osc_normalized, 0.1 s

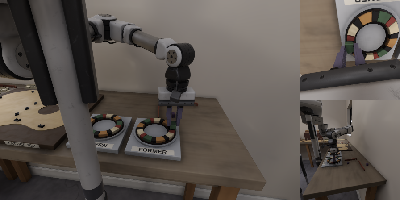R 276 -403 921, 0 0 -100, 10 99 0, 20. Base. Camera -157 -253 1220, 89 -14 -44, -14 -99 2

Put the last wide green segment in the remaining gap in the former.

[0.010, -0.003, -0.007, 0.000, 0.000, 0.014, 1.00, 0.000, 0.000, 0.000]
